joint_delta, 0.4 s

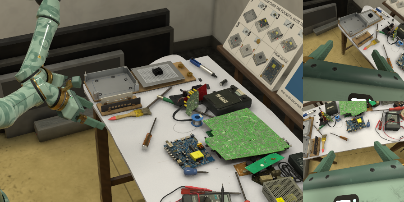R joints 64 24 -99 97 27 -60 -86, 515 -8 251, 69 34 -64, 45 -90 0, 110. L joints 79 13 -130 103 110 -140 47, 366 226 224, 31 77 -56, 93 -37 1, 110. Torso joints 483. Base. Camera 771 -1254 1159, -5 83 -56, 100 6 0

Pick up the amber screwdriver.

R500500500499500501500500 L500500500499500500499500 B524488509
